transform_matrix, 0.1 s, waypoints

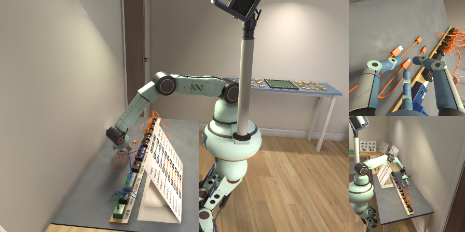R 562 82 50, 6 -73 -69, -87 -37 32, 29, tips 0 -23 147, 19 12 146, -19 11 146. Base. Camera 188 1374 843, 6 -91 -41, -100 -8 4
matrix: 0.492 -0.869 0.057 0.562 -0.577 -0.374 -0.726 0.082 0.652 0.325 -0.685 0.050; gripper: 0.029; thumb: 0.000 -0.023 0.147; index: 0.019 0.012 0.146; middle: -0.019 0.011 0.146
base: 0.000 0.000 0.000

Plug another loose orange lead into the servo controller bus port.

matrix: 0.491 -0.869 0.060 0.547 -0.574 -0.375 -0.728 0.070 0.655 0.323 -0.683 0.039
